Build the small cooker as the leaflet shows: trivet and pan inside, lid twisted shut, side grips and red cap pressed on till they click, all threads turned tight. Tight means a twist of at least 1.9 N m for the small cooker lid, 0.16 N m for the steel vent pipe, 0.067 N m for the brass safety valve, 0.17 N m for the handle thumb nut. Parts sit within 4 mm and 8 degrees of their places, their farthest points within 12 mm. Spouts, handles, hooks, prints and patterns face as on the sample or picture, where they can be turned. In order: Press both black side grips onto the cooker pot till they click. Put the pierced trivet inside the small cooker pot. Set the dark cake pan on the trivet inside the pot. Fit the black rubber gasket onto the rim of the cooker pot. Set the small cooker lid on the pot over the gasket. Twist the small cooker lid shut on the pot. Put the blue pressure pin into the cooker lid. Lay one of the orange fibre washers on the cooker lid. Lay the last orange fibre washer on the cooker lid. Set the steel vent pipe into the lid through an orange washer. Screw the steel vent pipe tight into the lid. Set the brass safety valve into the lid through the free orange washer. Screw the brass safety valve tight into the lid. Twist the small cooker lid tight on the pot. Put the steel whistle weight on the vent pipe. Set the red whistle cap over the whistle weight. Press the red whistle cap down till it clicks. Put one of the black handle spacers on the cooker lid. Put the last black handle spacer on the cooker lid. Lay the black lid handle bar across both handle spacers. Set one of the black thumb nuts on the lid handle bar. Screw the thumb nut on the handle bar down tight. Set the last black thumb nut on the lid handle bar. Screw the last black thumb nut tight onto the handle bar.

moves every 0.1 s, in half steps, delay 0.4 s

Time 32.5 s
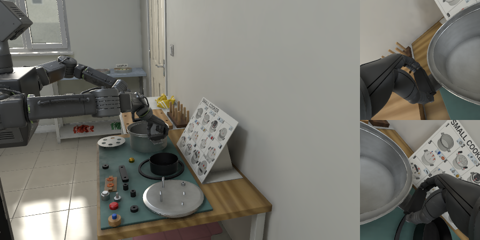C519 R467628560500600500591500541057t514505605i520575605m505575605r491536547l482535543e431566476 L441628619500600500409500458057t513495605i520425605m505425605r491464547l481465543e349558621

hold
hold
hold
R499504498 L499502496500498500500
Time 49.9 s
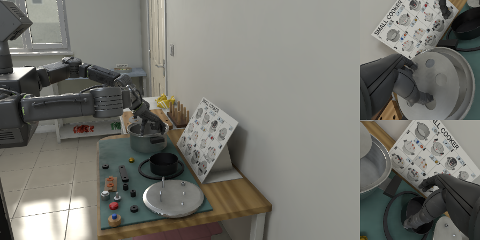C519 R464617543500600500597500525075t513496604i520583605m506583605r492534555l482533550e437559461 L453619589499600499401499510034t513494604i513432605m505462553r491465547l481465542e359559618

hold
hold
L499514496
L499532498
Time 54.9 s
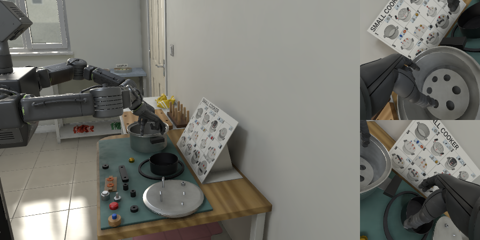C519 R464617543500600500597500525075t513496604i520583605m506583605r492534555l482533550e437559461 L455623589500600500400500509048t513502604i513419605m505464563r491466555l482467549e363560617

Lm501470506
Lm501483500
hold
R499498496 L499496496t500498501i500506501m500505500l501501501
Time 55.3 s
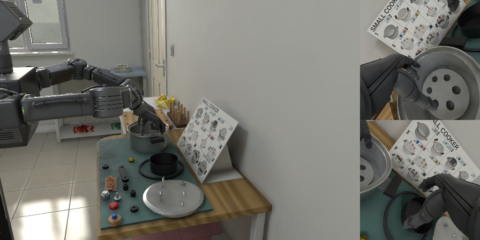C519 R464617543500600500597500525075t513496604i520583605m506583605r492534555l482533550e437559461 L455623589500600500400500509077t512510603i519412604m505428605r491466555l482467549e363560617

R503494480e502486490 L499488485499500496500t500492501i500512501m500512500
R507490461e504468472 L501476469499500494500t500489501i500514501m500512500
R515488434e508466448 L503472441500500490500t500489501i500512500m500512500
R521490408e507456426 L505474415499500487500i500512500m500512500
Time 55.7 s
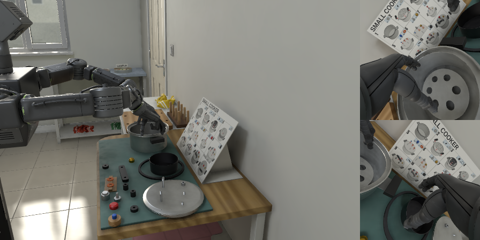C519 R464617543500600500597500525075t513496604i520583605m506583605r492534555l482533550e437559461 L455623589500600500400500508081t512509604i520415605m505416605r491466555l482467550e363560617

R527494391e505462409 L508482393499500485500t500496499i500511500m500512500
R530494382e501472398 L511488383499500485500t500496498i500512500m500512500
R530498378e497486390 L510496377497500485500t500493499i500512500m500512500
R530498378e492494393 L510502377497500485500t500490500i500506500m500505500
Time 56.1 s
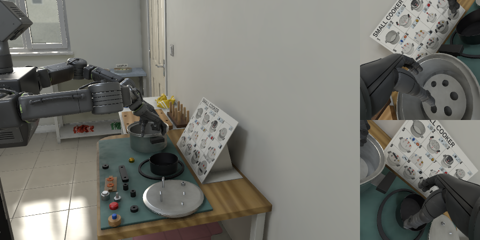C519 R467616532500600501597500525075t513496604i520583605m506583605r492534555l482533550e438554453 L456619579506600500401506508052t513496606i520432605m505432605r491466555l482468550e364559616

R527502383e487504396 L510508377497500485500t500488500i500505500m500505500
R524504395e485516406 L510514377499500485500t500488500
R520508414e485516425 L510522377499502485500i500501500m500501500
R514510438 L511528381499502485500t500496499i500503499m500503499l500500499
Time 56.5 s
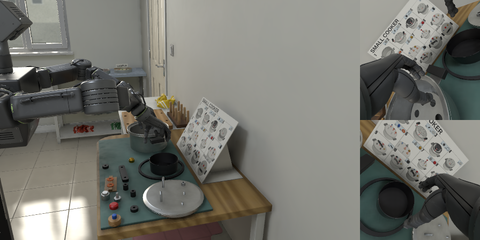C519 R471616514500600501597500525075t513496604i520583605m506583605r492534555l482533550e438550435 L458619562513599499401513508033t513490605i520444606m505444605r491466555l482468550e373561612

R506508464 L508536393499500487500t500498500i500501500m500501500l500499500
R502504484 L507542409498500489500t500499500i500501500
L505544435t500494499i500502499m500502499r500500499l500500499e537540457
L501540459499500496500t500499500i500499500m500499500r500501500l500501500e524530469
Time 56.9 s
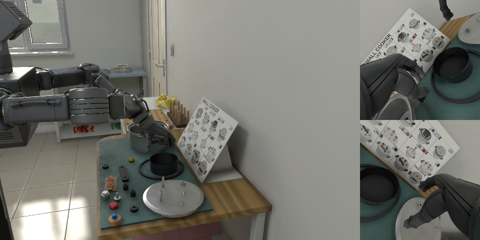C519 R475617499500600501597500525075t513496604i520583605m506583605r492534555l482533550e435552421 L460622541521598499403521509019t513478604i520447605m505446605r492466555l482468550e384567604

L499526479t500499500
L498514491r500500501l500500501
hold
hold
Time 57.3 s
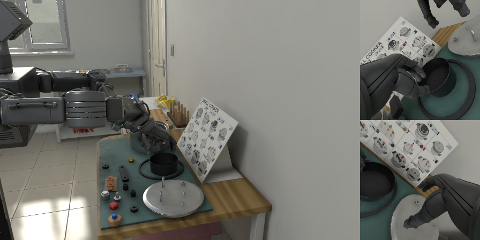C519 R476617497500600501597500525075t513496604i520583605m506583605r492534555l482533550e435552419 L462629529525597498404525508014t513475604i520448605m505448605r492466555l482467549e392574596

hold
hold
hold
L498498501
R496498501 L497498503
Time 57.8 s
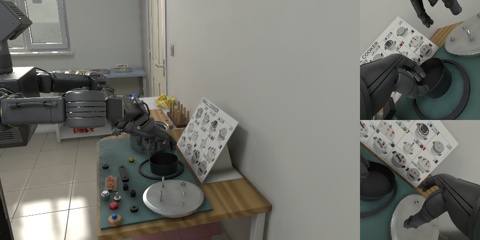C519 R476617497500600501597500525075t513496604i520583605m506583605r492534555l482533550e435552419 L462631528526597498404526508016t513476604i520446605m505446605r492466556l482467550e392575595

hold
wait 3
L498512500
L498526500
L498542500
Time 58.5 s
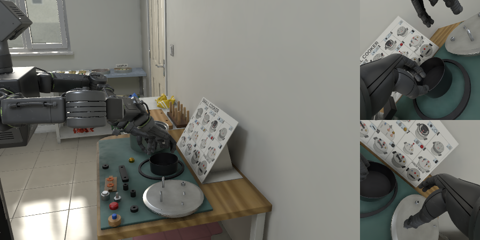C519 R476617497500600501597500525075t513496604i520583605m506583605r492534555l482533550e435552419 L462631528526597498404526508016t513476604i520446605m505446605r492466556l482467550e392575595

L500548500
L500546500
L498536500
L496522499
hold
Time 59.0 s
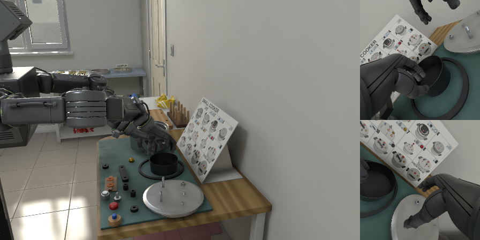C519 R476617497500600501597500525075t513496604i520583605m506583605r492534555l482533550e435552419 L462636528526597498404526508016t513476604i520446605m505446605r492466556l482467550e392579594

hold
Lt500498500i500503500m500503500
Lt500496500i500505500m500505500
Lt500496500i500505500m500505500
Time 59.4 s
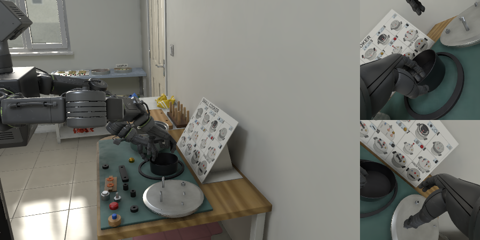C519 R476617497500600501597500525075t513496604i520583605m506583605r492534555l482533550e435552419 L462642528526597498404526508016t513476604i520446605m505446605r492466556l482467550e391582594

Lt500496500i500505500m500505500
Lt500496500i500505500m500505500
Lt500496500i500506500m500505500
Lt500496500i500505500m500505500
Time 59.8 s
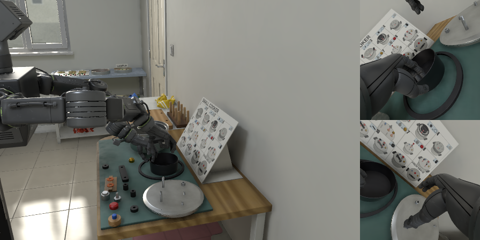C519 R476617497500600501597500525075t513496604i520583605m506583605r492534555l482533550e435552419 L462642528526597498404526508010t513473604i520450605m505450605r492466556l482467550e391582594

Lt500499500i500502499m500502500
Lt501485494i497509496m499507496r500500499l500500499
Lt504470484i495516492m498513491r500500497l501500498
Lt507461473i495519488m498518487
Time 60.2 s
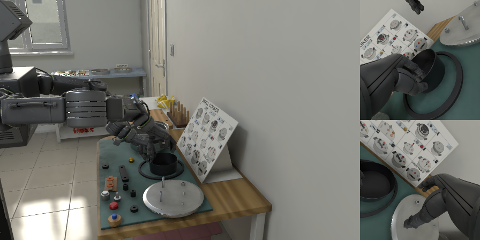C519 R476617497500600501597500525075t513496604i520583605m506583605r492534555l482533550e435552419 L462642528526597498404526508001t513469604i520455606m505456606r492466556l482467550e391582594

Lt507462474i495517489r500500498l501500498
Lt507462474i494519489m497520486r500500498l501500498
Lt507464476i494521489r500500498
Lr500500498l500500498
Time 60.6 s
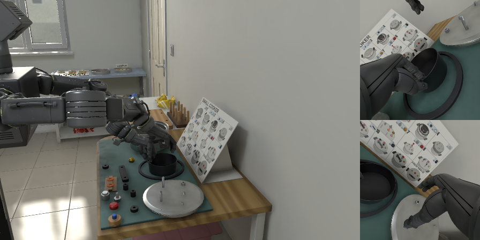C519 R476617497500600501597500525075t513496604i520583605m506583605r492534555l482533550e435552419 L462642528526597498404526508000t512467604i520458605m506457605r492466553l482467549e391582594

hold
Lt507463475r500500498l500500498
L504490501e507488497
L511472498r500500498l500499498e508478500
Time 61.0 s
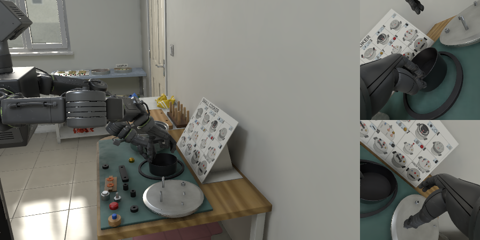C519 R476617497500600501597500525075t513496604i520583605m506583605r492534555l482533550e435552419 L462642528526597498404526508000t512466603i520458605m505457605r492466551l482467546e391582594

L516444502e510462502
L515416506e506448510
L506396520r500499499l500499499e495436523
L491388537e476428542
L478392561e457432554
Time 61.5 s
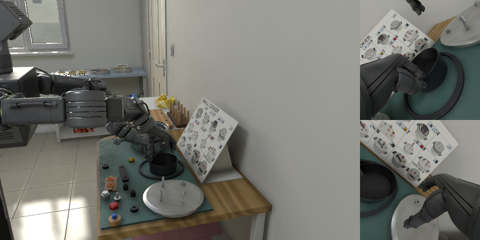C519 R476617497500600501597500525075t513496604i520583605m506583605r492534555l482533550e435552419 L463638528526597498404526508000t512466603i520458606m505457605r492466549l482466544e393579594

L469404581e438436564
L463418596t508464476m497521485r500499499l500499500
L459432605
L455446613
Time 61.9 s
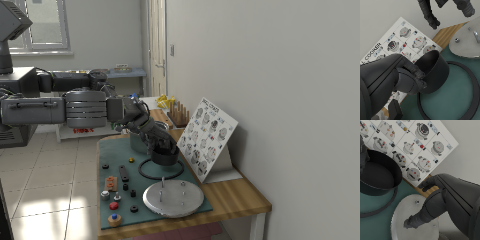C519 R476617497500600501597500525075t513496604i520583605m506583605r492534555l482533550e435552419 L464623532526597498404526508000t512466603i520458606m506456605r492466548l482466543e390568599

L454458617
L452468620e387484552
L451476622e385486543
L451484622e387494535
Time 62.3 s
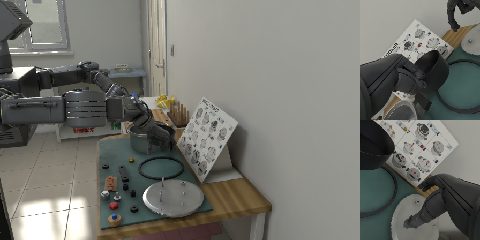C519 R476617497500600501597500525075t513496604i520583605m506583605r492534555l482533550e435552419 L458610548526597498404526508000t512466603i520458606m506456605r492465547l482465543e375560611

L453492623e389504528
L455504615e403508519
L460522600
L471536571
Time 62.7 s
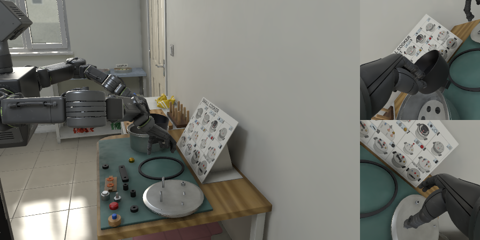C519 R476617497500600501597500525075t513496604i520583605m506583605r492534555l482533550e435553419 L450605568526597498404526508000t512466603i520458606m506457605r492465547l482465543e355558619

L483546539500500500500
L492540515
hold
hold
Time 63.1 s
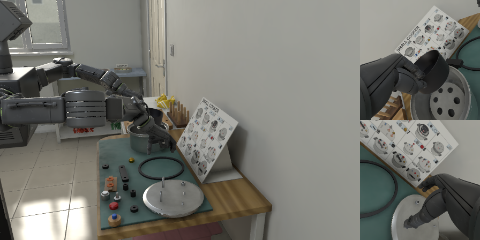C519 R475617497500600500597500525075t513496604i520583605m506583605r492534555l482533550e435552419 L443606587526597498404526508000t512466603i520458606m506457605r492465547l482465543e341560622

hold
hold
Lt508464476m497522484r499499500
hold
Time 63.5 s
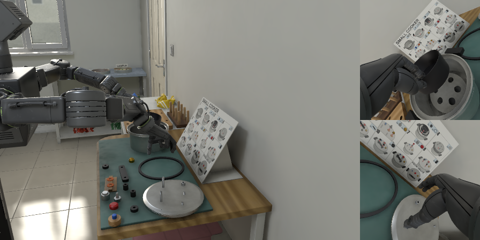C519 R476617497500600500597500525075t513496604i520583605m506583605r492534555l482533550e435552419 L442613590526597498404526508000t512466603i520458606m506457605r492465547l482465543e340562622

hold
L499498496
hold
hold
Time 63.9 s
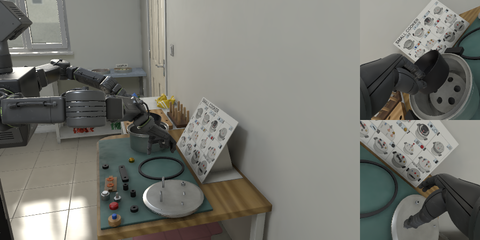C519 R476617497500600500597500525075t513496604i520583605m506583605r492534555l482533550e435552419 L442613590526597498404526508000t512466603i520458606m505457605r491464547l482465543e340562622

hold
L500518502
L499540504
L501568506
L500582508
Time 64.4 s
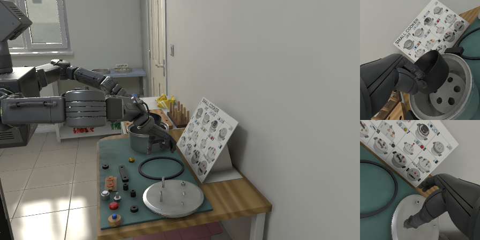C519 R476617497500600500597500525075t513496604i520583605m506583605r492534555l482533550e435552419 L442613590526597498404526508000t512466603i520458606m505457605r491464547l481465543e340562622

L501580506
L500568502
L498548500501500506500
L499532498501500513500
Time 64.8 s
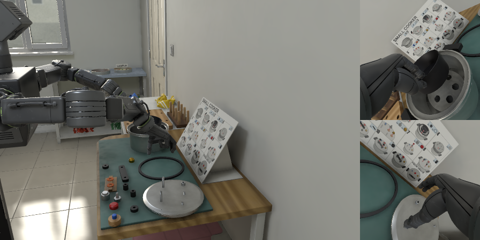C519 R476617497500600500597500525075t513496604i520583605m506583605r492534555l482533550e435552419 L442620591525597498404526508000t512466603i520458606m505457605r491464547l481465543e342564621

L499516496502500519500e536484496
L499508496503500523500e536478496
L497504495502500525500
L497502495502500525500
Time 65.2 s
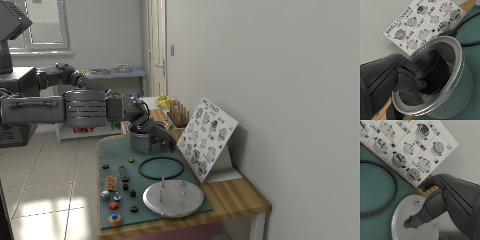C519 R476617497500600500597500525075t513496604i520583605m506583605r492534555l482533550e435552419 L443632592524597498403524508000t512466603i520458606m505457605r491464547l481465543e345567621

L499502494502500525500
L499502496504500526500
L499504494504500526500
L499504496502500525500
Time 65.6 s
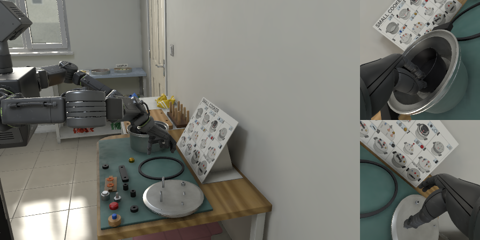C519 R476617497500600500597500525075t513496604i520583605m506583605r492534555l482533550e435552419 L442634591509600499401509509000t513466604i520458606m505458605r491464547l481465543e350564620

L497504495502500525500
L499504496502500525500t507462475m498519486
L499506496502500525500
L499506496502500525500
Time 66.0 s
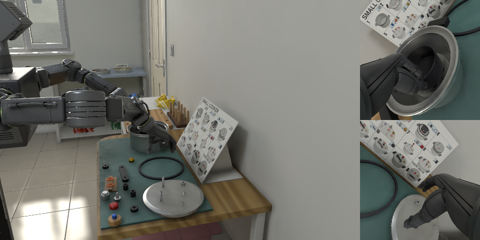C519 R476617497500600500597500525075t513496604i520583605m506583605r492534555l482533550e435552419 L442635591496600501400496509000t514467604i520458606m505458604r491464547l481465543e356562619

L499504496503500523500
L499504496503500521500
Li494519489m498518487
Lt504468483i496515492m499514491
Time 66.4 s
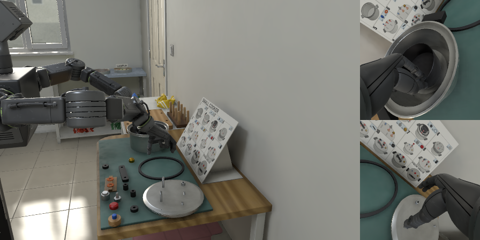C519 R476617497500600500597500525075t513496604i520583605m506583605r492534555l482533550e435552419 L441636591482598502402482509000t514468604i520458605m505459604r491464547l481465543e362560617

Lt501488496i499505498m500505497
Lt500500499i500499500m500499500
Lt500501500i500499500
Lt500501499i500498500m500498500
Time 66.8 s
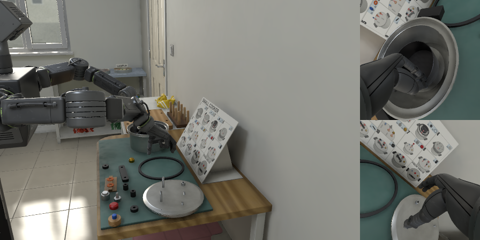C519 R476617497500600501597500525075t513496604i520583605m506583605r492534555l482533550e435552419 L441636590472596503404472508000t514469605i520459605m505459604r491464547l481465543e366560616

Lt500501500i500498500m500497500
Lt500504499i500492500m500494500r500501501l500501501
Lt500504500i500492500m500492501r500500503l500500502
Lt499501500r500501503l500501503
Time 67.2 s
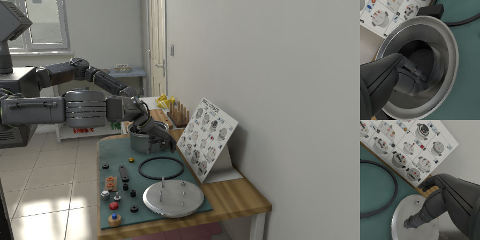C519 R476617497500600500597500525075t513496604i520583605m506583605r492534555l482533550e435552419 L441637590471596503405471508002t514472605i520457605m505457604r491464547l481465543e366560615

Lr501502504l501502505
Lt499498500r500502504
Lm500499500r500501503l500500502
Ll500500501
